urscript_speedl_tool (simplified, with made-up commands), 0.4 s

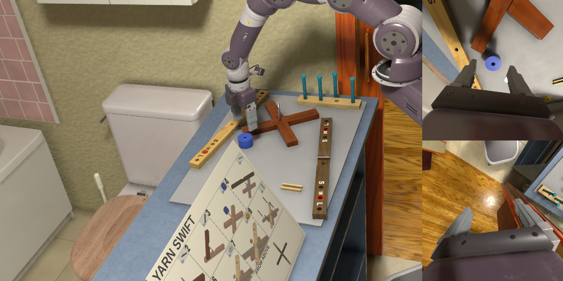R 588 767 1627, 0 100 0, -96 0 -29, 94. L -55 988 1503, 0 100 1, 54 0 -84, 68. Base. Camera 1078, -9 57 82, 99 16 0

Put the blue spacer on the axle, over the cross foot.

right: speedl(in_tool([0.000, -0.001, 0.000, 0.00, 0.00, 0.00]), a=5)
right: rq_move(0)
left: speedl(in_tool([-0.028, 0.007, 0.047, -0.01, 0.00, -0.12]), a=5)
left: rq_move(70)
set_base([0.000, 0.000, 0.000])
